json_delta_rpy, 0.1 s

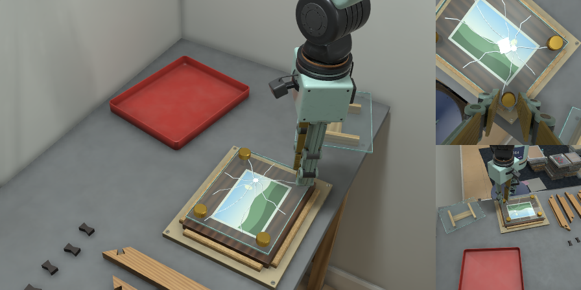R 655 -222 80, 0 0 -100, 52 -85 0, 34. Camera 456 507 808, 35 -65 -68, -87 -49 2

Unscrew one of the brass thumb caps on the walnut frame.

{"arm": {"rotation": {"roll": 0.0, "pitch": 0.0, "yaw": -7.3}, "grip": 0.00}}
